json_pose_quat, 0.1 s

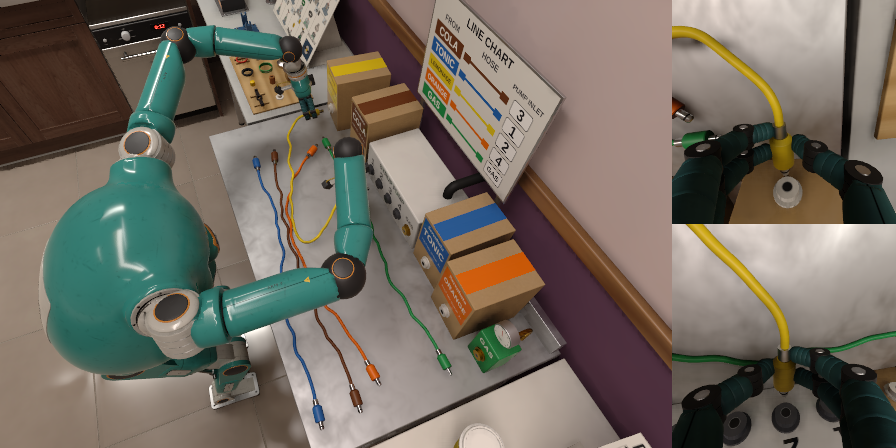R 581 59 53, 20 20 -96, -6 98 19, 13, tips 0 -16 144, 12 12 146, -12 15 146. L 571 418 53, 20 -5 -98, 21 98 -1, 13, tips 0 14 145, 12 -16 145, -12 -17 146. Base. Camera 263 -603 995, 20 51 -83, 93 -36 0
{"right": {"position": [0.581, 0.059, 0.053], "rotation": [0.104, -0.021, 0.989, 0.098], "gripper": 0.013, "thumb": [0.000, -0.016, 0.144], "index": [0.012, 0.012, 0.146], "middle": [-0.012, 0.015, 0.146]}, "left": {"position": [0.571, 0.418, 0.053], "rotation": [0.101, 0.104, 0.989, -0.016], "gripper": 0.013, "thumb": [0.000, 0.014, 0.145], "index": [0.012, -0.016, 0.145], "middle": [-0.012, -0.017, 0.146]}, "base": [0.000, 0.000, 0.000]}

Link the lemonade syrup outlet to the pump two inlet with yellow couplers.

{"right": {"position": [0.588, 0.059, 0.055], "rotation": [0.108, -0.022, 0.989, 0.096], "gripper": 0.000, "thumb": [0.000, 0.005, 0.134], "index": [0.012, -0.006, 0.138], "middle": [-0.012, -0.005, 0.138]}, "left": {"position": [0.577, 0.419, 0.056], "rotation": [0.097, 0.113, 0.989, -0.015], "gripper": 0.000, "thumb": [0.000, -0.007, 0.135], "index": [0.012, -0.004, 0.141], "middle": [-0.012, 0.006, 0.135]}}
